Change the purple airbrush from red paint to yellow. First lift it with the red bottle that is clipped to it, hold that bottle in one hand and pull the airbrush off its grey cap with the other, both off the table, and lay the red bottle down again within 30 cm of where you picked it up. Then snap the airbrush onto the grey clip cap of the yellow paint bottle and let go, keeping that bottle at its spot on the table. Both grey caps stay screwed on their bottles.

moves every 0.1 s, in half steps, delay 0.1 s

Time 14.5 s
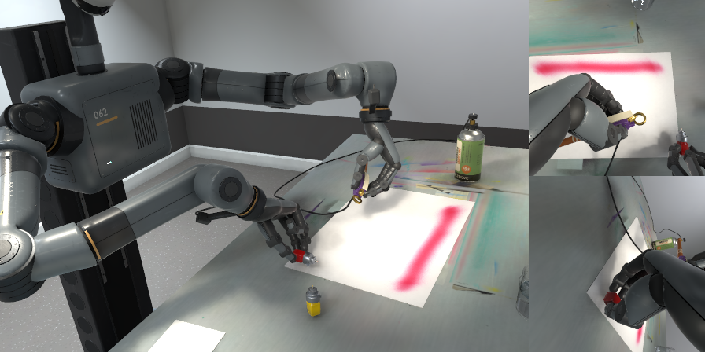C524 R502632444540588476552500586017t518531623i525565624m506564624r486543557e391598400 L541607464437574477423439516009t517466623i525441625m506440625r487443621e504574556

R500514500
R500506500
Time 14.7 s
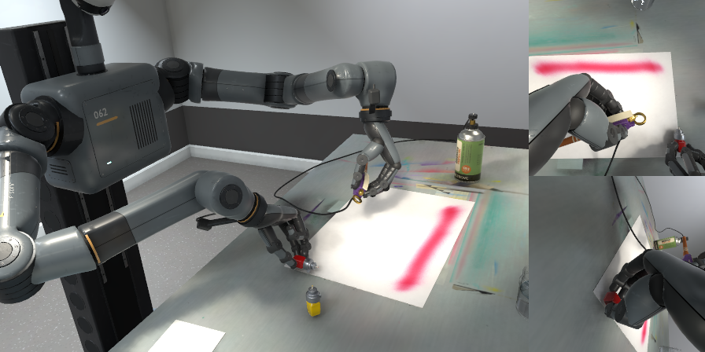C524 R502635444541588476552500586017t518531623i525565624m506564624r486543557e391598401 L541607464437574477423439516009t517466623i525441625m506440625r487443621e504574556

hold
hold
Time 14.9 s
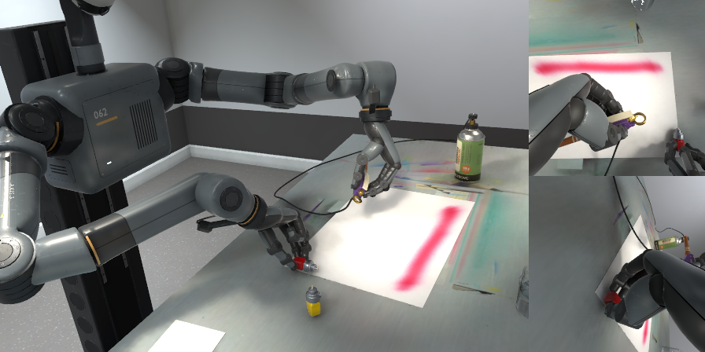C524 R502635444541588476552500586017t517531623i525565624m506564624r486543557e391598401 L541607464437574477423439516009t517466623i525441625m506440625r487443621e504574556

R490496500
R477492502 Lt505469486m500511495r500505498
